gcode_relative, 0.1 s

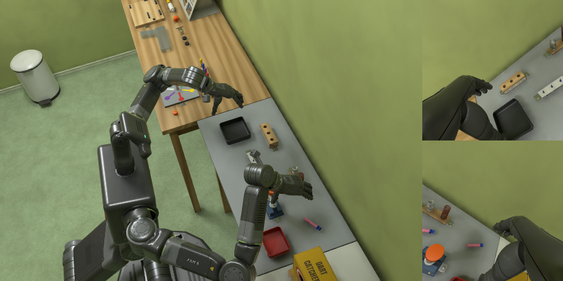R 561 -211 210, 0 0 -100, 100 0 0, 96, tips 15 -12 123, 21 106 124, 4 106 125, -13 107 122, -28 104 102. L 477 260 211, 0 0 -100, -100 0 0, 96, tips 15 12 123, 21 -106 124, 4 -106 125, -13 -107 122, -28 -104 102. Base. Camera 268 -945 1466, 6 65 -76, 96 -25 -14

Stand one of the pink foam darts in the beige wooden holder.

T1 G91 G1 X0.0 Y0.6 Z0.1
T2 G91 G1 X0.0 Y0.6 Z-0.2
M100 (base) 13.0 24.2 -2.2
